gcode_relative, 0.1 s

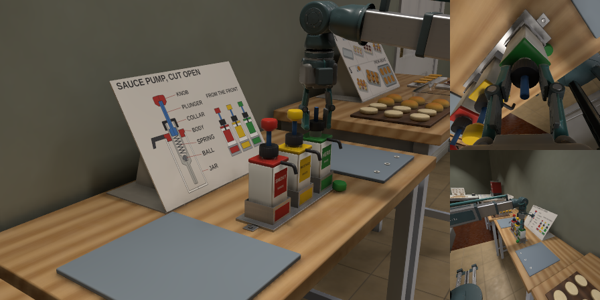R 695 14 161, -1 0 -100, -70 -72 1, 37. Base. Camera 225 993 425, 57 -77 -29, -80 -59 -1

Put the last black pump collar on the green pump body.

G91 G1 X0.0 Y0.0 Z0.0 A0.0 B-0.1 C-11.6 S0.0
